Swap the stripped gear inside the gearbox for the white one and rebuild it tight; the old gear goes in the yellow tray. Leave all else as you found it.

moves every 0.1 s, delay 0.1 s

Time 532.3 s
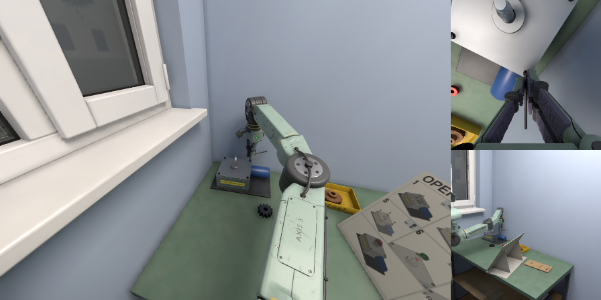C531 R535605412502600506471495596004e549564322

R500504500
hold
R500501500
hold
hold
R500501499500516501500
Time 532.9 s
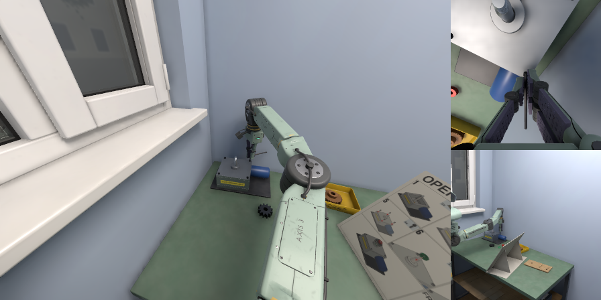C531 R535606412502600506471495596004e550565322

R500501499500533502500
R500501498501540502500
R500501498501540502500
R500501498501538502500
R500501498501538502500
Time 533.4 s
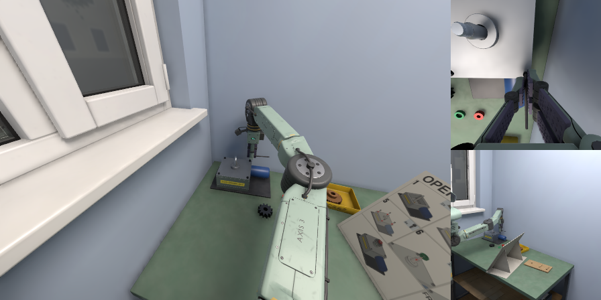C531 R535606412502600505519494598004e550565322

R499501498501536502500
R499501498501533501500
R499501498501529501500
R499501499501524501500
R499501499501517500500
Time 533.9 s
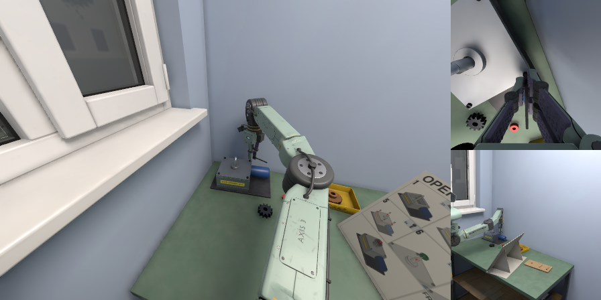C531 R535606411501600505570495571005e551564321

hold
hold
hold
R500501500501492499500
R500501500500483499500
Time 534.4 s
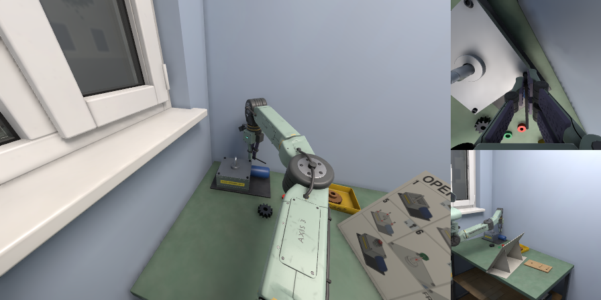C531 R535606411502600505575495566005e551564321

R500501500500485499500
R500501500500493500500
hold
hold
R502501500500500506500
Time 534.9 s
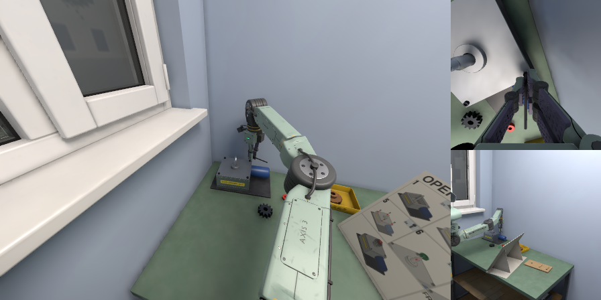C531 R535606411502600506563494577004e552564321

R503501500501500511510
R503500500501500509507
hold
hold
R501500499
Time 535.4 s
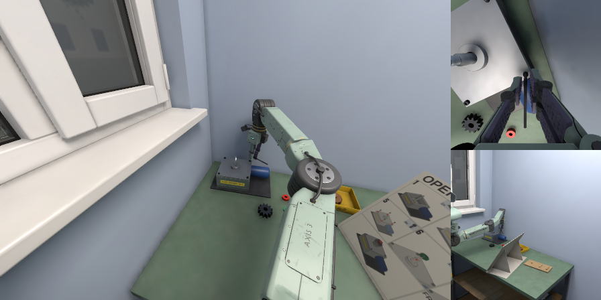C531 R536606411491599507563500577013e554566320

R507500495
R512499491501500501500
R514498489504500499500
R512498490507501496500
R506497493512502491500e528500476
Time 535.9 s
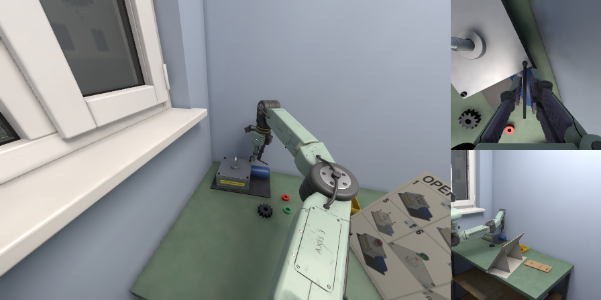C531 R540606407493599511563496577013e560566315

R502497496516503487500e526497475
R499498497519503484500
R498499497520503484500
R498501497521503484500
R498501498521503483500
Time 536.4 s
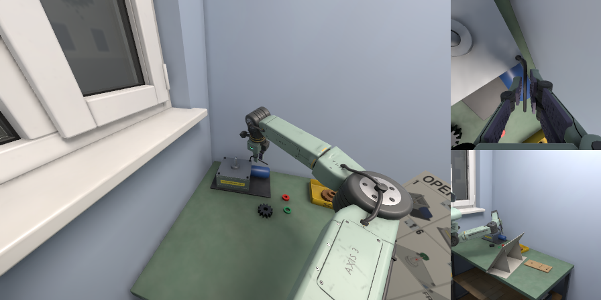C531 R541605406515591537562462568013e573563303

R498502498520504484500
R498502498520504484500
R498502498519503485500
R498502499516502487500
R499501500512502491500
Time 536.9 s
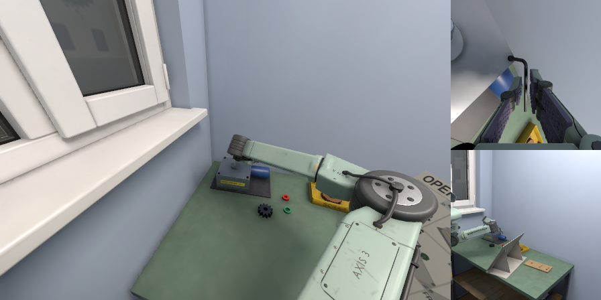C531 R540606404543561566547422541013e575559298

R499501500509501493500
R499500500505501496500
hold
hold
hold
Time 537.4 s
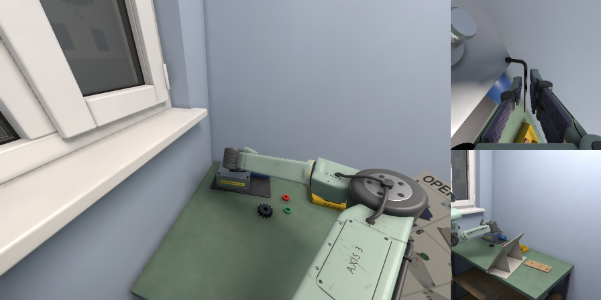C531 R540606404549549572541414531013e574559300

R500500500500500500487
hold
hold
hold
hold
hold
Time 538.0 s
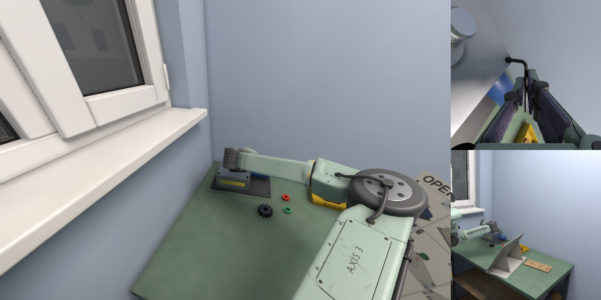C531 R540606404549549572541414531005e574559300

hold
hold
hold
hold
R500499500497500497500
R499498501495500495500
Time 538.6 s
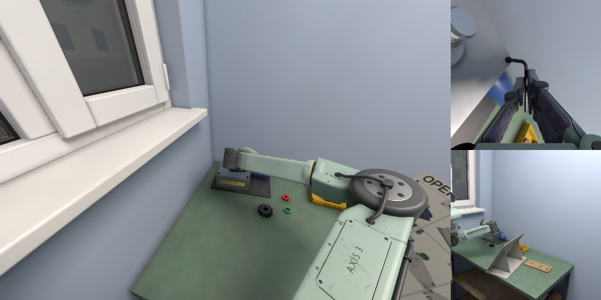C531 R540606404550549571540414531005e574559300

R498498501494500494500
R498497501495500493500
R499497501496500495500
R500497501498500497500
R500496500
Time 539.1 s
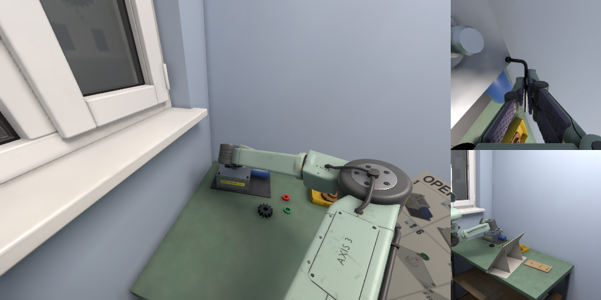C531 R539605405555550567532414539005e570556303

R500495500
R500496500
hold
hold
hold
R502489497e505504497
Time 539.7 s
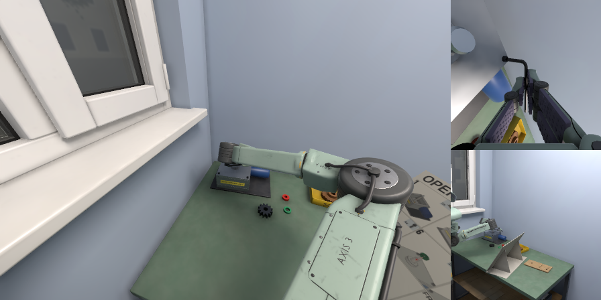C531 R539603405555550567531413539005e570555303

R505477493498503502500e507505495
R513468484494512508500e504498495
R520465475490520514500e499490496
R525462467488525519500
R527463463489527521500
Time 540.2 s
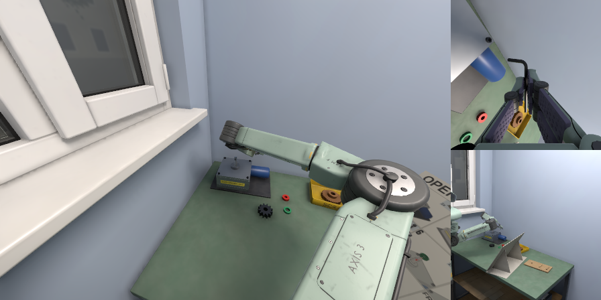C531 R545590397558564551550423539005e571554301

R527465462491528522500e500482487
R526467462493527522500
R528466461495527523500
R529467461498527524500
R529469462500526523500
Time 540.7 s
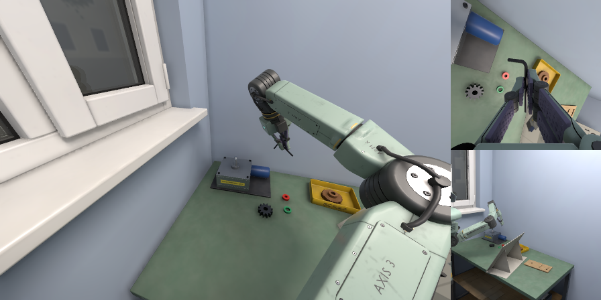C531 R559571377542589517589456513005e573547293

R528470461502525523500e515494471
R529470461505525523500e517494464
R529471461507525521500e517495462
R527475464507521517500e516499463
R523481470506515513500
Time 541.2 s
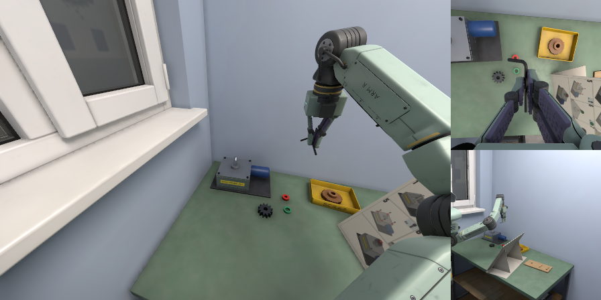C531 R573556357510599514595495470005e582545277

R515489482503508507500
hold
hold
hold
hold
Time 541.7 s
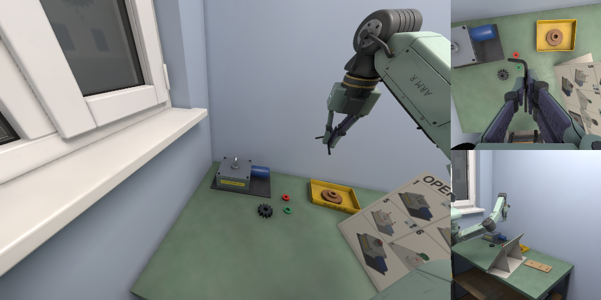C531 R578552351502599517592505460005e585545268

B499498500
B498495500
B497492500
B496488500
B495485500
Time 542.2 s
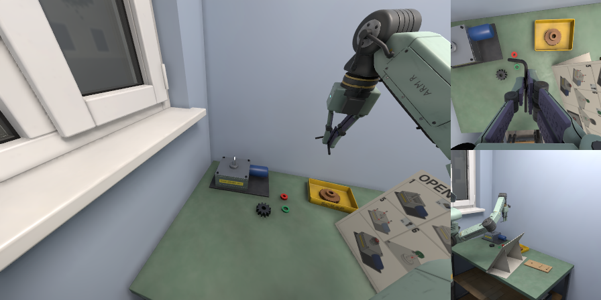C531 R578552351503599517592504460005e585545269

B494481500
B493478500
B492475500
B491472500
B490470500
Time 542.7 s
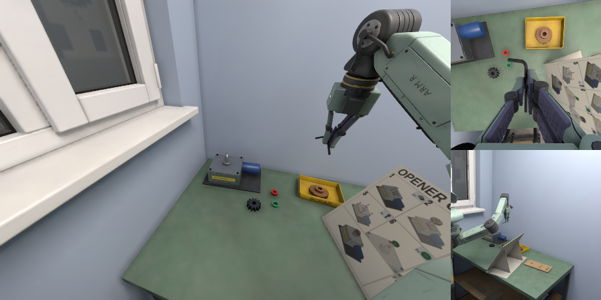C531 R578552351503599517592504460005e584545269

B489468500
B488464500
B487462500
B487460499
B486458499
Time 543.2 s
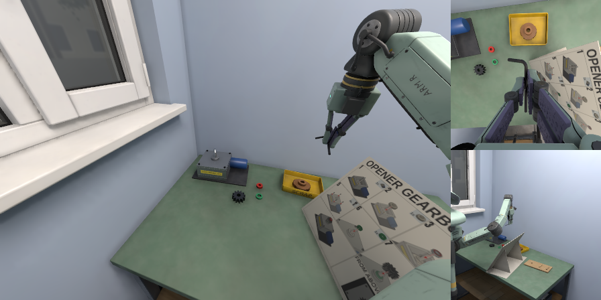C531 R578552351503599517592504460005e583545270

B486457500
B485456500
B485454500
B484453500
B485453500
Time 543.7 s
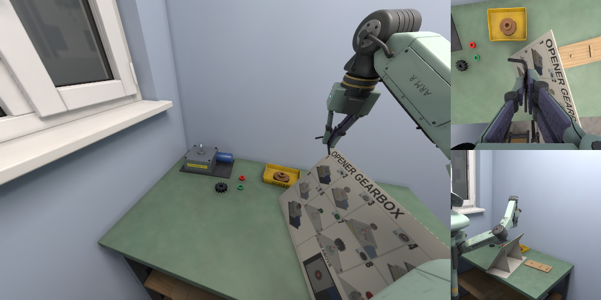C531 R578552351503599517592504460005e583545270

B484453500
B485453500
B485454500
B485453500
B484455499
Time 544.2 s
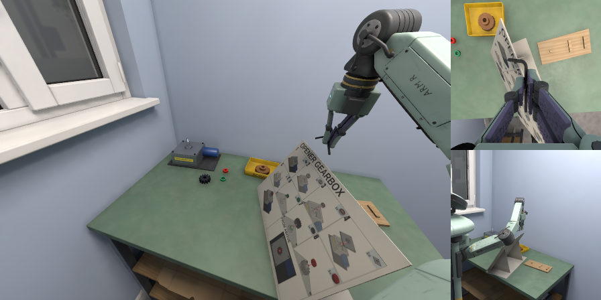C531 R578552351503599517592504460005e583545270

B485456499
B485457500
R500500500 B487459500
B487460500
B487462500
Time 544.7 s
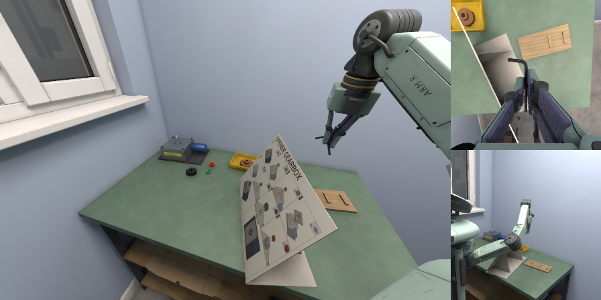C531 R578552351503598517592505460005e583545269

B488464500
B489467500
B490470500
B491473500
B492476500
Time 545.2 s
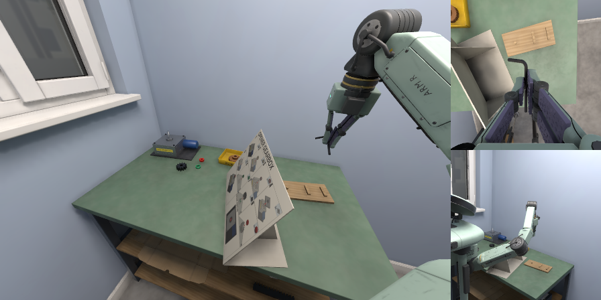C531 R578552351502599517592505460005e584545269

B493479500
B494482500
B495485500
B496489500
B498492500
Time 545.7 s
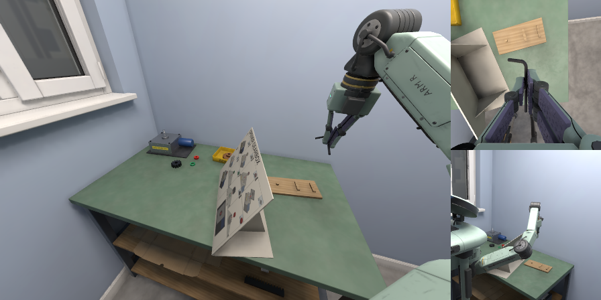C531 R578552351502598517592505460005e585545269

B499496500
hold
hold
hold
hold
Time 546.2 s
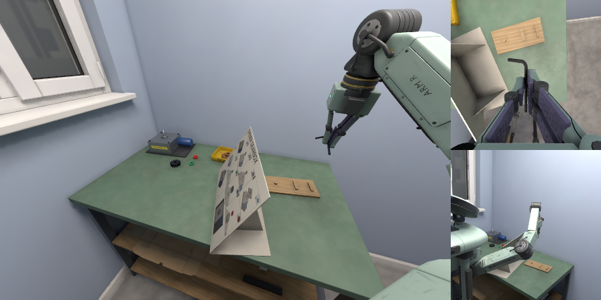C531 R578552351503599517592504460005e585545268

R503507506500503501500e499498498
R506516512500506503500e499498498
R509529517501513505500e504507499
R510538519502520508500
R511543520503523509500
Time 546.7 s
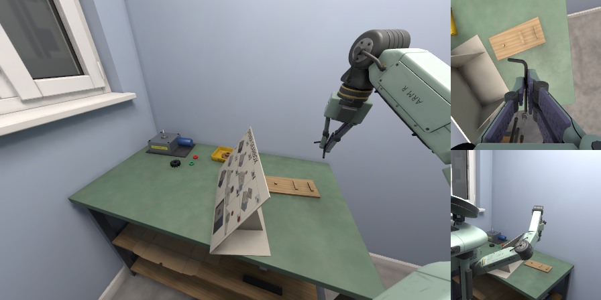C531 R581561356500598517585509448005e585546268

R511546521504525509500
R511548521506526509500
R510548520507526509500
R510547519507525508500
R510548519507526507500
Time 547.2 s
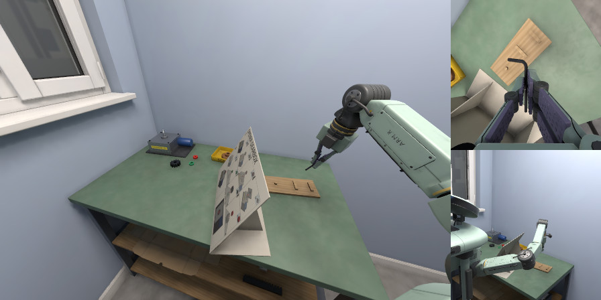C531 R586585367493596527551527418005e591559267

R510548519508526506500
R510547518509526506500
R509546517510525505500
R509546516510525504500
R508541513509522502500e504526492
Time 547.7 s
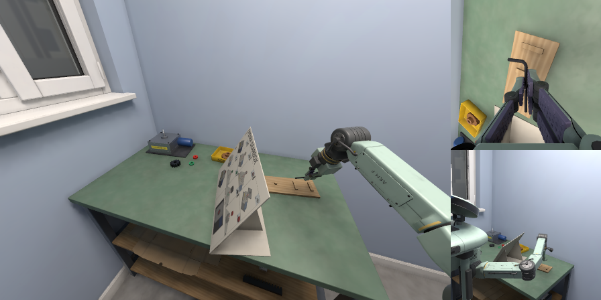C531 R591610377499590543507543410005e595574263

R506534510507517501500
R503526506504510501500
R502519502
R501514500500501500500
R500511500
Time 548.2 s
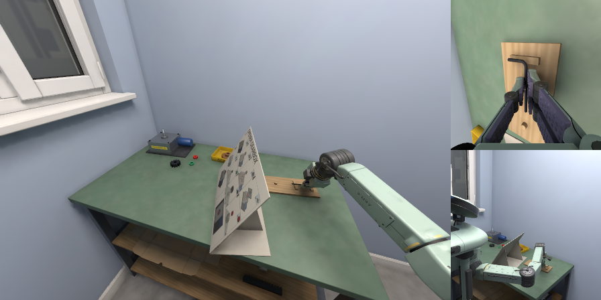C531 R594624380507587549487550414005e597584261

R500506500
R500502500
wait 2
R500501500500500500510
R500501500500500500506
hold
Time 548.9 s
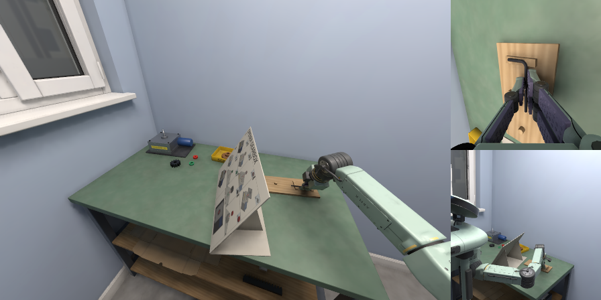C531 R594627380507587549487550414005e597585260

hold
R500496497
R499489493
R498478489499498500531
R495468486497495499500
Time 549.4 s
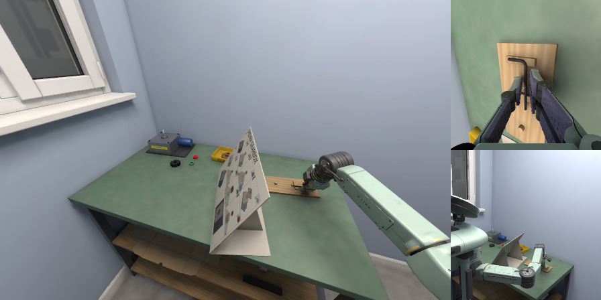C531 R594626379507587549487550414012e597584259

R493460484494490499500
R492453483492486498500
R491448483491484498500
R490446483491483497500
R489447483491483497500
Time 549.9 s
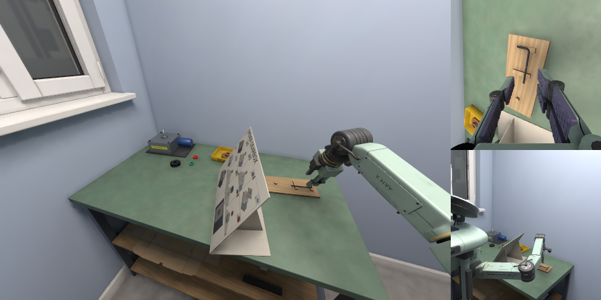C531 R591607371502590543502543410038e596571258

R489445482491483496500
R489446482491484495500
R489446482492484495500
R488446482492483495500
R488448481493484494500
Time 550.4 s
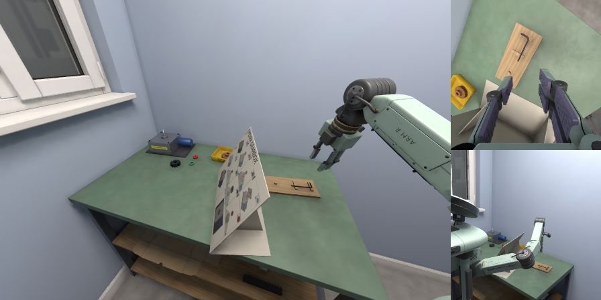C531 R584576361499596527534526410043e590554262

R487451480494486494500
R487457480495488495500e487477504
R491471485496492497500
R496487492
R499497498
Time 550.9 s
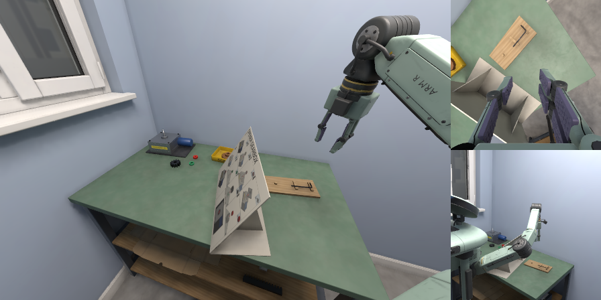C531 R579554352502598518555514418043e584541264

hold
hold
hold
hold
B501502500
B502505500
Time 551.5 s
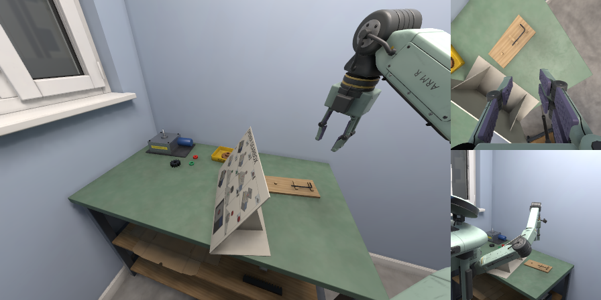C531 R578552351502599517557513419043e583540264

B503508500
B503512500
B505516500
B506519500
B507522500
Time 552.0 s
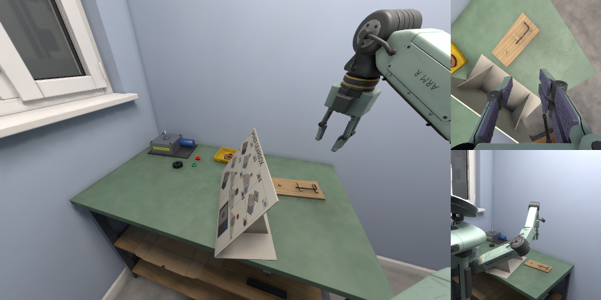C531 R578552351502598517557513419043e583540265

B508525500
B509528500
B510531500
B511534500
B512536500
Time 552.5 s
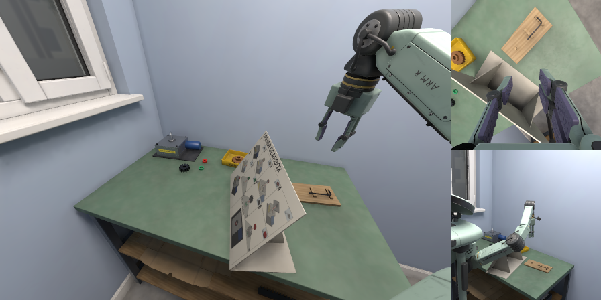C531 R578552351502598517557513419043e583540264

B513538501
B513540501
B514542500
B514543500
B515545500
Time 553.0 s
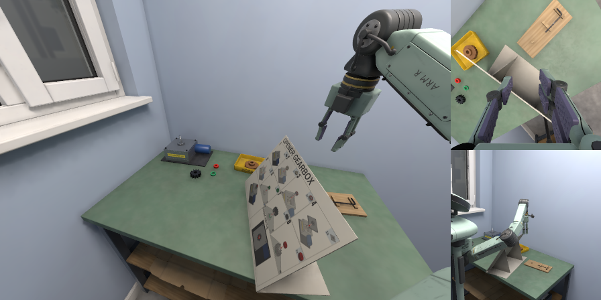C531 R578552351502598517557513419043e585540263

B515545500
B515546500
B515547500
B515547500
B515547500
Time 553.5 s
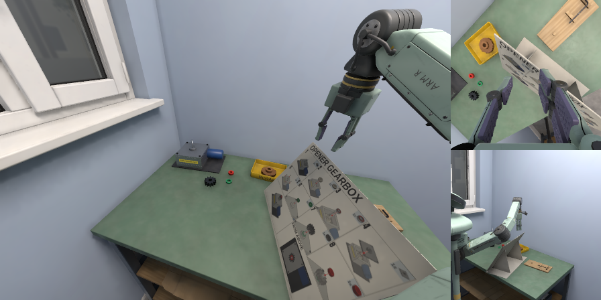C531 R578552351502598517557513419043e586540263

B515546500
B515546500
B515546500
B515544501
B514542501
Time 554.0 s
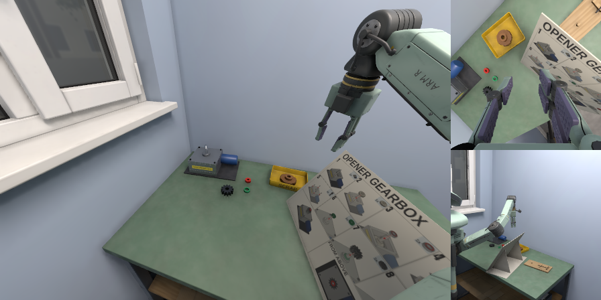C531 R578552351502599517557513419043e586540263

B514541500
B513539500
B512537500
B511536500
B510533500
